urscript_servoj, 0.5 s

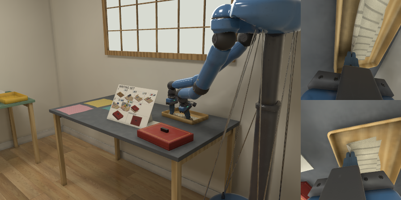R joints 4 40 35 0 -76 9, 638 -251 39, -1 0 -100, -22 -98 0, 2. L joints -39 32 46 23 -68 19, 469 -206 38, -9 -40 -91, -21 -89 41, 2. Torso joints 768. Base. Camera -346 1500 654, 55 -80 -25, -83 -56 -2
servoj([0.0637, 0.7054, 0.6048, 0.0027, -1.3184, 0.1585]) # right
rq_move(249) # right
servoj([-0.6837, 0.5607, 0.7974, 0.4044, -1.1895, 0.3341]) # left
rq_move(249) # left
set_torso([0.768])
set_base([0.000, 0.000, 0.0000])

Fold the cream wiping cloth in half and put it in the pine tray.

servoj([0.0637, 0.7053, 0.6059, 0.0026, -1.3183, 0.1582]) # right
rq_move(179) # right
servoj([-0.6833, 0.5615, 0.7979, 0.4045, -1.1915, 0.3343]) # left
rq_move(179) # left
set_base([0.000, 0.000, 0.0002])
